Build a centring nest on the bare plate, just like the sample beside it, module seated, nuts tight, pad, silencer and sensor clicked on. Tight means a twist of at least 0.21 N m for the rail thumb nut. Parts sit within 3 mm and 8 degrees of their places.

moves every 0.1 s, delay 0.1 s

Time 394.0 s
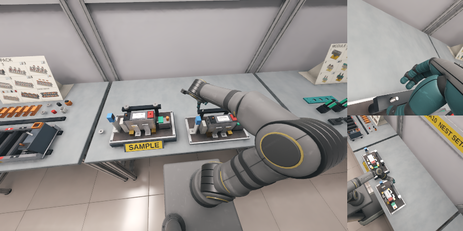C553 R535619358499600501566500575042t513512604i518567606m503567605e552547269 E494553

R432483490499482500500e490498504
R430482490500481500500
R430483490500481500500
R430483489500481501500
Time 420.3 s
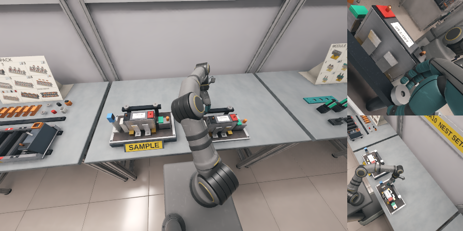C553 R544628359497600499538500408040t513513604i518566605m503565605e510570308 E494553

R500499501501430500500
R500499501501429500500e499463448
R500499501501429500500
R500499501501430501500e527460445
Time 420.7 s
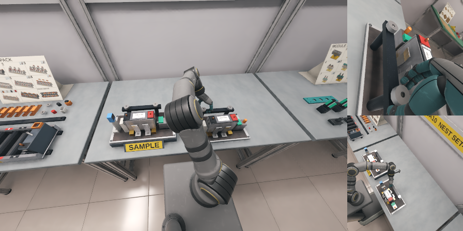C553 R544628359498600498593501462040t513513604i518566605m503565605e509558293 E494553

R500500501502430501500
R499500501502430501500
R498502501501430501500
R497503500501430501500e600485463
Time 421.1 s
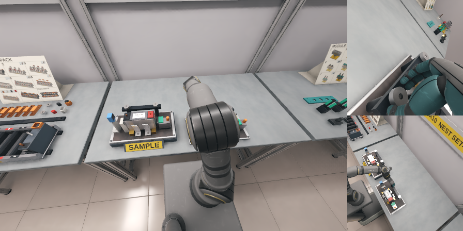C553 R544627359498600498592502540040t513513604i518566605m503565605e526547276 E494553

R498504500501430502500
R498501501502430502500
R499498501503430502500
R499499500503431501500
